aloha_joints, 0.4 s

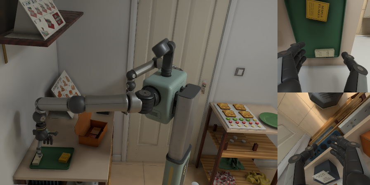R joints 87 50 -103 124 -73 -13 81, 422 -200 955, 6 7 -100, 16 98 8, 34, tips 0 -26 145, 23 25 147, 0 25 147, -23 25 147. L joints 93 46 -118 56 -70 17 37, 608 486 952, -1 -1 -100, -42 91 -1, 102, tips 0 61 145, 23 -58 147, 0 -59 147, -23 -59 147. Torso joints 833. Base. Camera -411 1291 1972, 40 -80 -44, -87 -48 8
[1.627, 0.801, -2.059, 0.971, -1.216, 0.291, 0.648, 0.81, 0.000, 0.061, 0.145, 0.023, -0.058, 0.147, 0.000, -0.059, 0.147, -0.023, -0.059, 0.147, 1.519, 0.876, -1.805, 2.167, -1.274, -0.223, 1.422, 0.27, 0.000, -0.026, 0.145, 0.023, 0.025, 0.147, 0.000, 0.025, 0.147, -0.023, 0.025, 0.147, 0.833, 0.000, 0.000, 0.000]

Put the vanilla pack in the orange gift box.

[1.562, 0.643, -2.123, 0.622, -1.219, 0.450, 0.627, 0.81, 0.000, 0.061, 0.145, 0.023, -0.059, 0.147, 0.000, -0.059, 0.147, -0.023, -0.059, 0.147, 1.521, 0.876, -1.804, 2.171, -1.276, -0.223, 1.426, 0.27, 0.000, -0.027, 0.145, 0.023, 0.025, 0.147, 0.000, 0.025, 0.147, -0.023, 0.024, 0.147, 0.832, 0.000, 0.000, 0.000]
